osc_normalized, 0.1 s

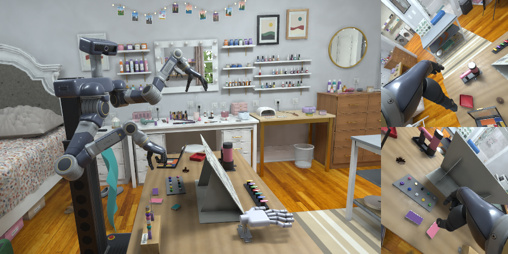R 364 -250 155, 1 0 -100, 97 24 0, 27, tips 15 18 124, 15 76 125, 7 44 74, -10 40 66, -21 39 60. L 568 168 486, 0 0 -100, -100 0 0, 96, tips 15 12 123, 21 -106 124, 4 -106 125, -13 -107 122, -28 -104 102. Base. Camera 546 -1411 595, -1 98 -21, 100 0 -5

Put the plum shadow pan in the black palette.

[-0.036, 0.042, -0.115, 0.000, -0.003, -0.018, 0.44, 0.000, 0.000, 0.000, 0.000, 0.000, 0.000, 0.000, 0.000, 0.000, 0.000, 0.000, 0.000, 0.000, 0.000, 0.000, 0.000, -0.002, 0.000, 0.000, 0.000, 0.000, -1.00, 0.000, 0.000, 0.000, 0.000, 0.000, 0.000, 0.000, 0.000, 0.000, 0.000, 0.000, 0.000, 0.000, 0.000, 0.000, 0.000, 0.000, 0.000]
